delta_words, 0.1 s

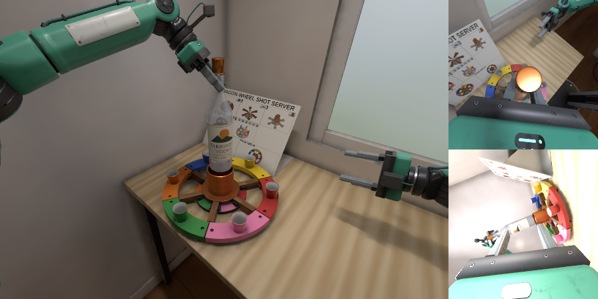R 335 334 452, -79 15 60, 1 97 -22, 62. L -11 143 560, 65 76 -5, -9 0 -100, 28. Base. Head 17 32. Camera 1343, 0 53 85, 100 0 0

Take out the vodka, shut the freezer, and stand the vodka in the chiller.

R right 0 L left 2 down 7 near 1 tipaway 0 close 28 B500500500
